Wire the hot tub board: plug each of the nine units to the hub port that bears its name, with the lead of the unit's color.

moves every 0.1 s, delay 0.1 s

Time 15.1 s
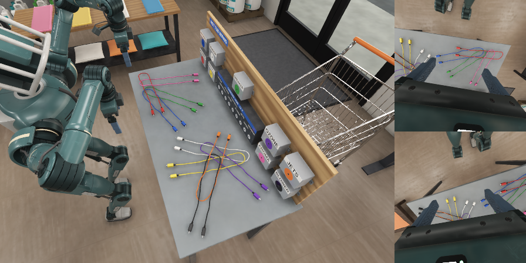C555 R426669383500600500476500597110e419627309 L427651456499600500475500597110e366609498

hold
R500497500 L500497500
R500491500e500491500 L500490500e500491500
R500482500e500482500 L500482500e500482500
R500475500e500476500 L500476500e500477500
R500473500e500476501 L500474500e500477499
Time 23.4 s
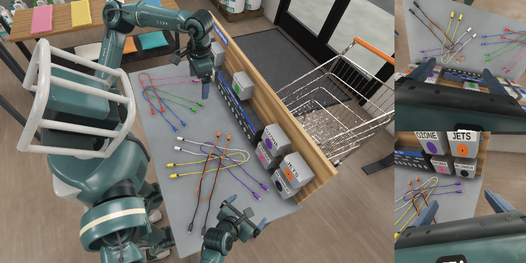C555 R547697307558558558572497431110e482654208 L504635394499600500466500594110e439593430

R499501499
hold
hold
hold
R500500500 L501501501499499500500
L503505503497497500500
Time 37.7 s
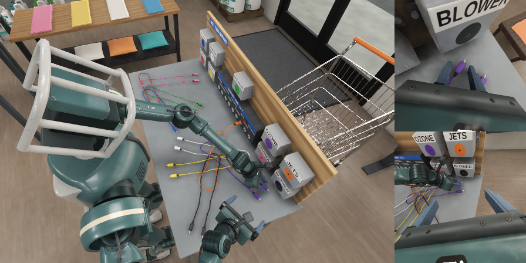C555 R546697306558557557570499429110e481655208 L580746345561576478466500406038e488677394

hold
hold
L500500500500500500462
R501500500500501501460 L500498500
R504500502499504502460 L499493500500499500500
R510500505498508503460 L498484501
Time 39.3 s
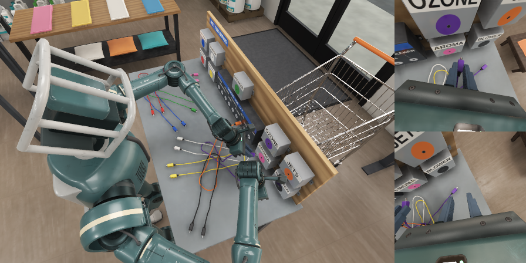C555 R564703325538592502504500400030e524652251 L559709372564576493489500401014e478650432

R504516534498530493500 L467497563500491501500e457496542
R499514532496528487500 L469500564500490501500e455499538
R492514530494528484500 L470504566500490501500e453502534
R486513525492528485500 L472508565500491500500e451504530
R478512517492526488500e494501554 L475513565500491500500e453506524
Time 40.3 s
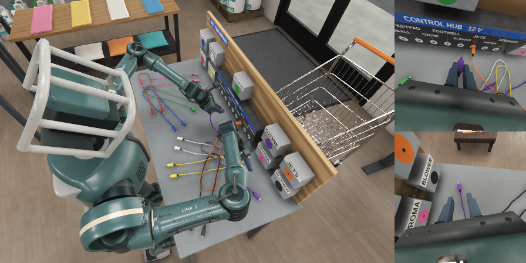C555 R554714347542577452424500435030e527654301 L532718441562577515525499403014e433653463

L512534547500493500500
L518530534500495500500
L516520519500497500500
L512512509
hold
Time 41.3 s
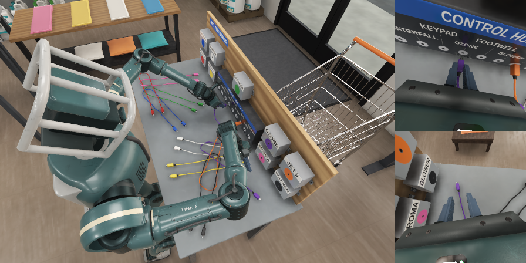C555 R554714347542577452424500434030e527654300 L540733460562575522534500406014e439659461

L500499500503500491500
L500498501503500491500
L502499500502500494500
L503499501
L504500501
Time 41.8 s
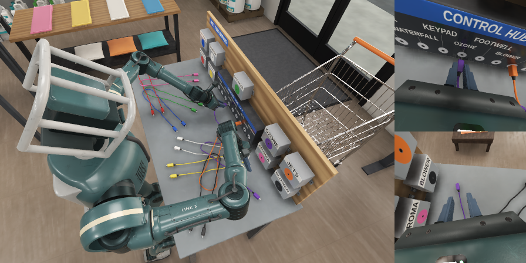C555 R554714347542577452424500434030e527654300 L540732460570566525534500406014e436663462

L504500502
L505500502
L506500502
L507500502
L509501503
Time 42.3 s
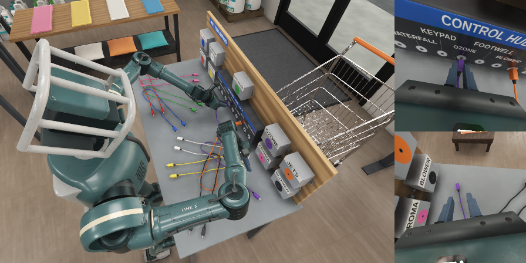C555 R554714347542577452424500434030e527654300 L542732461570567525534500406014e438663461

L511501504e510498497
L510502503
hold
R501501500 L507502502
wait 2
R503506500 L504501501
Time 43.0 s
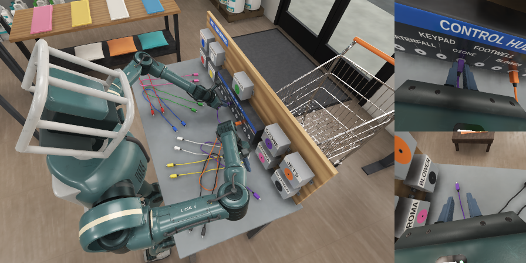C555 R554714346542577452425500434030e527654300 L544732462570567525534500406014e440662461

R506513500e500500502 L501500500500500499512
R511525498
R514534496 L500500500
R514540493
R513537494
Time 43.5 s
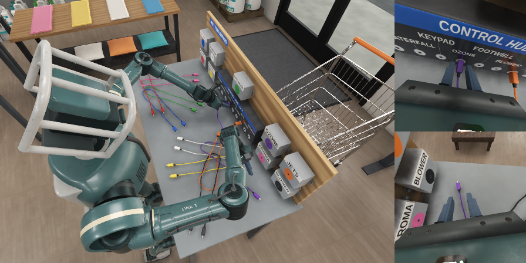C555 R559725345542577451424500435030e527660301 L544732461571566525534500406026e439663461

R510528495
R506516497 L499499500500500500506
R502507499 L495495498
L489489496500502501500
L477480492500507502500
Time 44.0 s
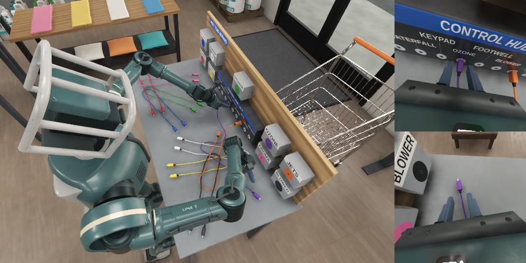C555 R562735343542577452425500434030e526665302 L543732461571566525534500406032e438662461

R500500500500501500500 L464473488500513503500e459478511
L453471484500518504500e449476510
L448474482499522505500
L446479481499525505500
L446483481500525505500
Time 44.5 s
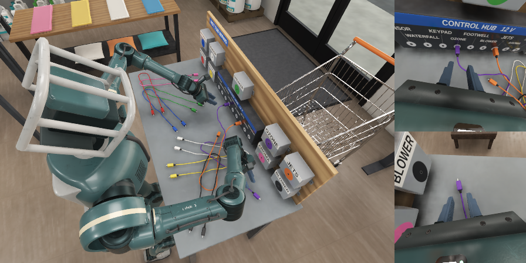C555 R562736343542577451424500435030e526664302 L521718454570571505506500400032e411652466

L447485481501524505500
L448487480501523505500
L457490483500519504500
L471495489500513503500e475509491
L485498494500507502500e487507494
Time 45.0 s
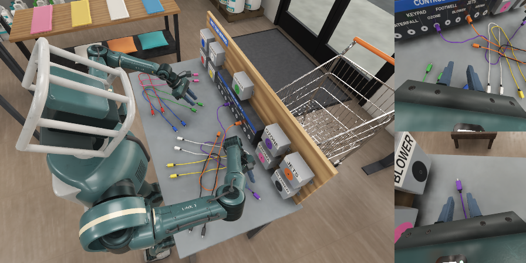C555 R562736343542577451424500435030e526664302 L497711445562576480469500405032e388655461

L494500498
hold
hold
R500500500
hold
R501501499
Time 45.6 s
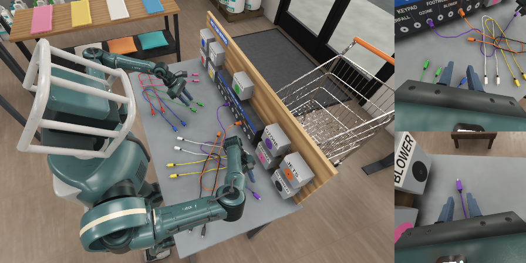C555 R562736343542577451424500435030e526664302 L494711444560577478465500406032e387656461

R506506493
R512512486500499500500
R517520481
R518523480
R514519485
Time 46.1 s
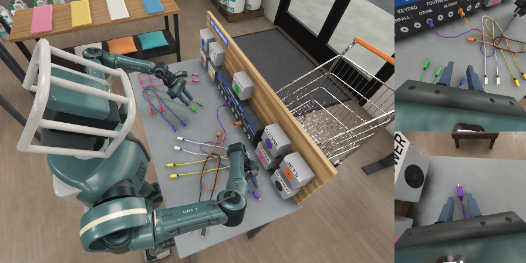C555 R568743336542577452425500434030e527668298 L494711444560577478466500406032e387656461

R507512492500499500470
R503505497
hold
hold
hold
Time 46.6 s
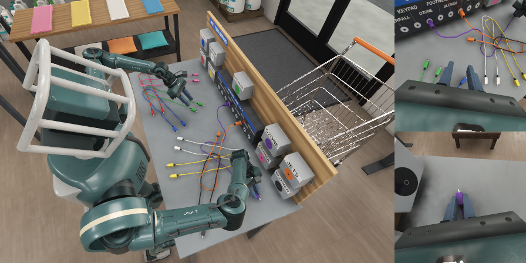C555 R570746334542577452425500434014e527669297 L494711444560577478466500406032e387656461

hold
R500499500
R500493500
R500485501500499500500
R499470502500493499500
R497457504500486499500
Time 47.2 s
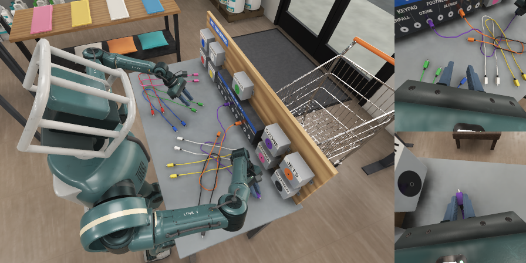C555 R570740334544577454428500431014e528665295 L494711444560577478466500406032e387656461

R494448509501478500500
R491447515500472500500
R487450522500468500500
R484455530500467500500
R483460537500467500500e498472494
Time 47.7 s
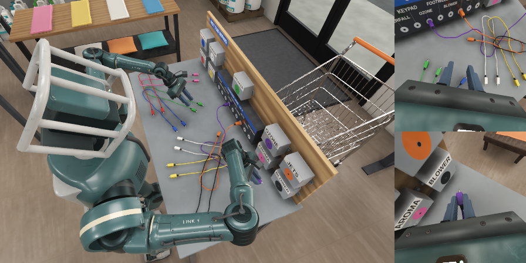C555 R564714344561577481470501405014e530648283 L494711444560577478466500406032e387656461

R486466543500467499500e497476501
R493475548500467500500e497483506
R501482550500468500500
R512488543500474500500
R519494534501481500500
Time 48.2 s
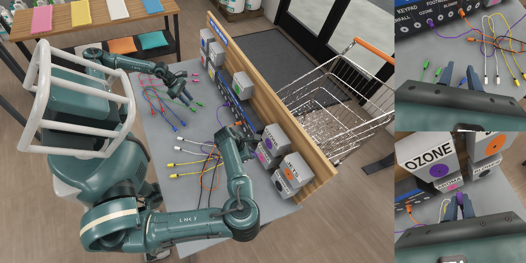C555 R561702365563577513521500402014e529640285 L494711444560577478466500406032e387657461

R519499521501489500500
R513501510
R507501503
R503501501
hold
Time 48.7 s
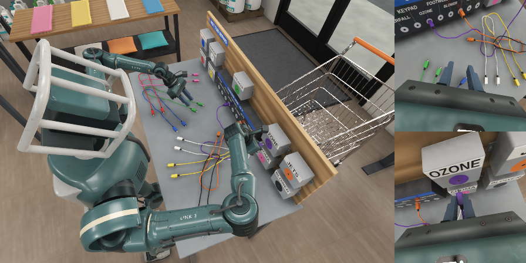C555 R568701373560577522534501406014e529642288 L494711444560577478466500406032e387657461

hold
hold
R507501500500499501500
R513502501
R512501501
R507500501
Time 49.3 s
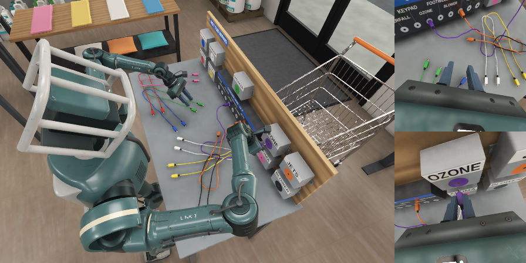C555 R572702373559577523535501406014e529643288 L494711444560577478466500406032e387657461

R504500501499500500500
R503500502
R504500502
R506500502
R507501502
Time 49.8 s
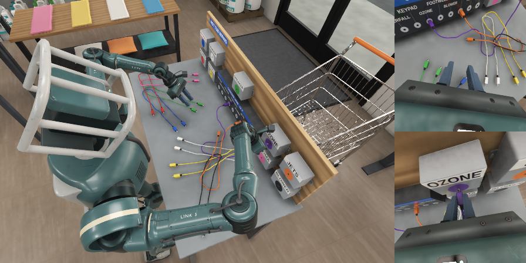C555 R574702374559577522535500406014e529643290 L494711444560577478466500406032e387657461

R508501503
R510501503
R511502504
hold
hold
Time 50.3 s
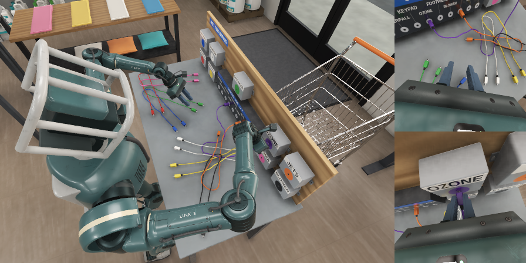C555 R576702375559578522535500406014e528644291 L494710444560577478466500406032e387657461

R507502502
hold
hold
R503501501
R500500500501500500512
hold
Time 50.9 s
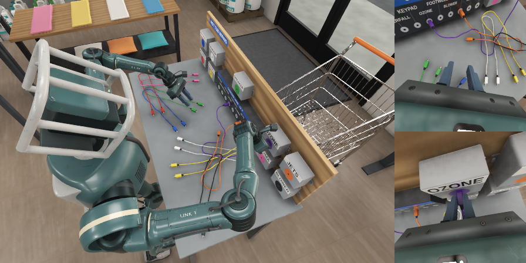C555 R576702375559578522535500406014e529644291 L494711444560577478466500406032e387657461

R500499500
hold
R499499499500499499508
R496496498
R490492496500498500500
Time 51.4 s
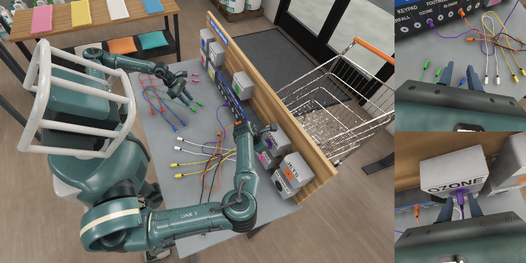C555 R576701375559577523536500407034e529643290 L494711444560577478466500406032e387657461

R482488492500491500500e500487479
R475488488500484500500
R473490485500476500500
R472494485500469500500
R473496484500465500500
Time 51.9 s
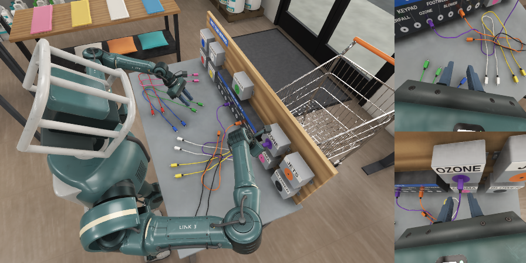C555 R563696369549577541564500423034e528639273 L494711444560577478465500406032e387656461

R474498482500465500500
R476499481500465500500e492504460
R476501480500465500500e491506464
R477503480500465500500
R477504479500464500500
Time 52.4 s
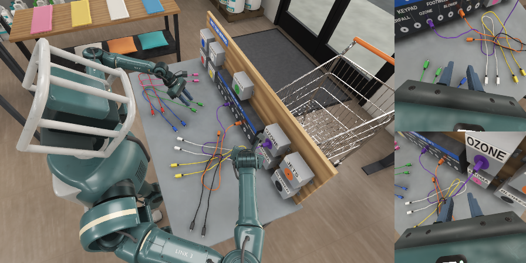C555 R551696360520577560595500469034e525641256 L494711444560577478466500406032e387656461

R478505478500465500500
R478506477500465500500
R479507478501465500500
R480508478501464499500
R480510477500464499500
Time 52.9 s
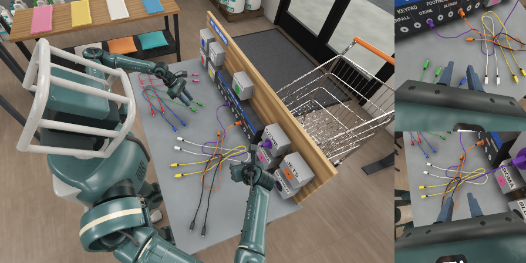C555 R539699347477577560593500536034e522653246 L494711444560577478466500406032e387656461

R481510477500465500500
R482511476500465500500
R483512476500465500500e505504511
R483514477500464500500
R484514477500465500500
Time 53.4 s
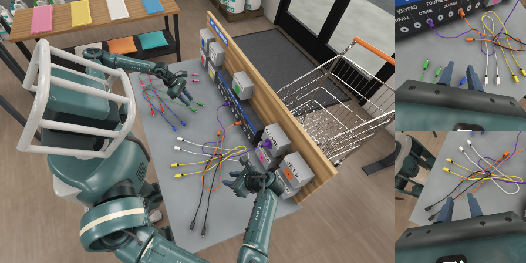C555 R531704336449577538560500580034e523656248 L494711444560577478466500406032e387656461

R484515477500465500500
R485516477500465499500
R486518478500466499500
R487518478500466500500e505503516
R488519478500465500500
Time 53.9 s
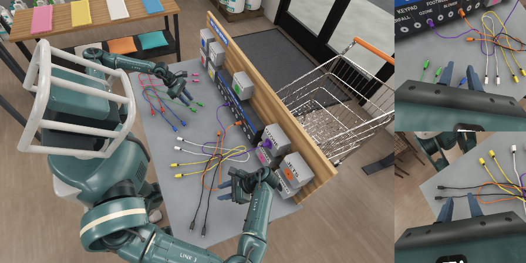C555 R522714323436577497495500600034e526660257 L494711444560577478466500406032e387657461

R489520479500465500500
R489522480500466500500
R490522481500466500500e504498516
R490524482500465499500e504495516
R491524483500466499500e503500515
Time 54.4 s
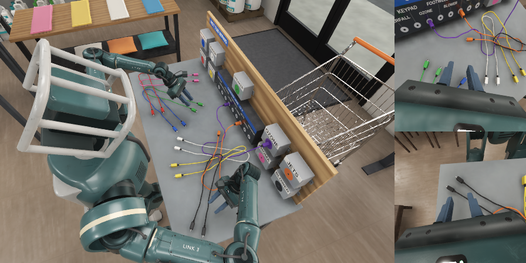C555 R517725313450577460438500578034e528661265 L494711444560577478466500406032e387656461

R492525485500468500500e502504513
R494524488500471500500e503497516
R496519492500479500500
R498512495500488500500
R499506497500495500500
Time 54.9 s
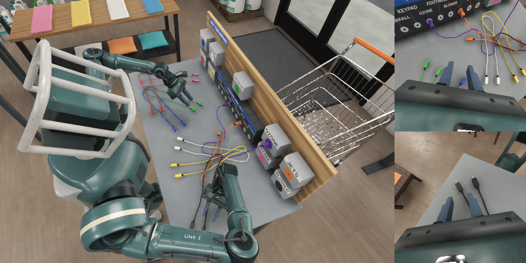C555 R514735307471576442410499544034e529661271 L494711444560577478466500406032e387657461

hold
hold
hold
R497507493500499499500
R493514485500498499500
R489521478500497500500
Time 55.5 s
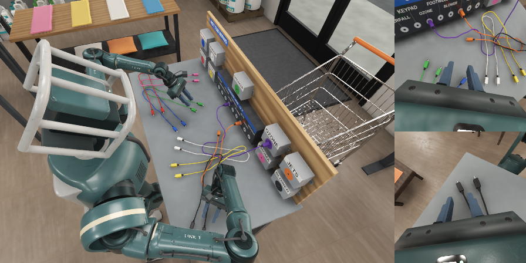C555 R513736306473577442409500542034e529662270 L494711444560577478466500406032e387657461

R489524477500497500500
R492520483
R496512491500500500466
R499505497500500500500
hold
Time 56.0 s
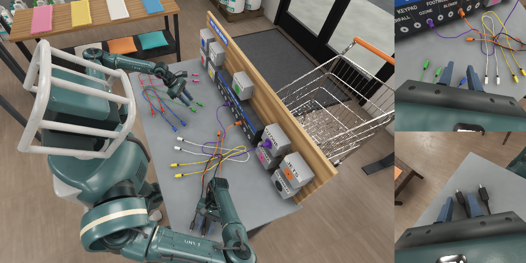C555 R509746297475577441408500539029e527666264 L494711444560577478466500406032e387657461

hold
hold
hold
R500500500
R500496500500502500500
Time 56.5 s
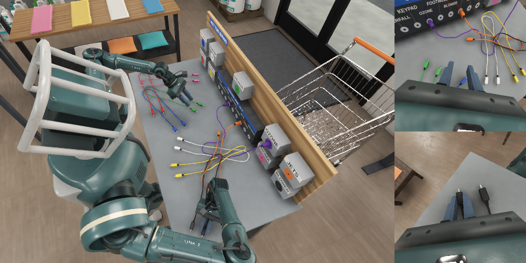C555 R509746297475577441408500539014e527666264 L494711444560577478466500406032e387657461

R500490500500505500500
R500480500500513500500
R502473500500521500500
R504470502500527500500
R505470503500531501500e494484477
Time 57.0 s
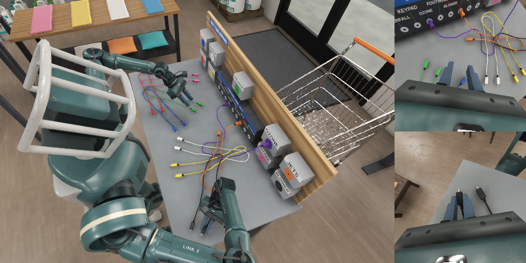C555 R509736297460577450422500563014e526662257 L494711444560577478466500406032e387657461

R506471504500533501500
R509472506500534500500
R511474507500534500500
R514475509500533500500
R516478511500533501500
